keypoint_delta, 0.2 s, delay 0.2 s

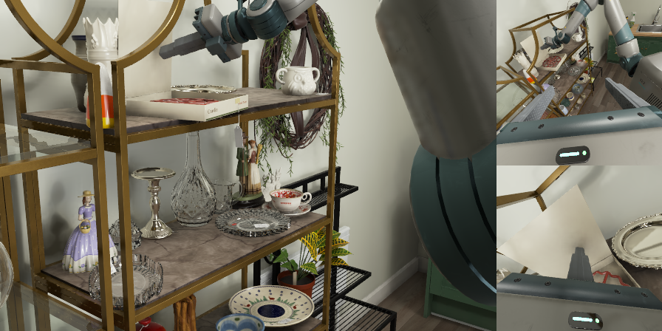R -188 44 1294, -87 29 40, 48 65 59, 0. L 100 -84 668, 1 48 88, 100 5 -4, 128. Camera 541, 0 23 97, 100 -1 0

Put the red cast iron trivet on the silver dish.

R557509438511515514515509517 L501500499
